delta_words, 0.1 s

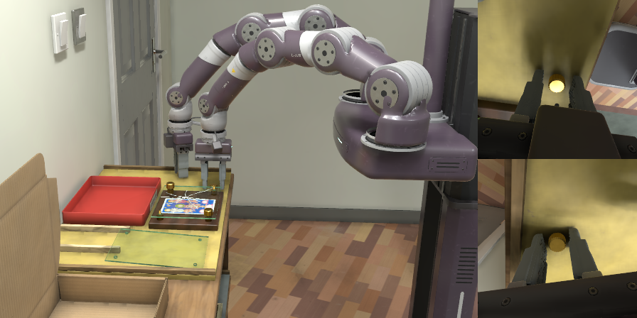R -157 585 1625, 1 100 0, 33 -1 -94, 31. L -61 585 1526, 0 100 -1, 100 0 -4, 36. Base. Camera 613, 0 32 95, 100 -1 0

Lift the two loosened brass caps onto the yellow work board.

R down 1 tipaway 0 open 5 L right 0 tipaway 0 B500500500
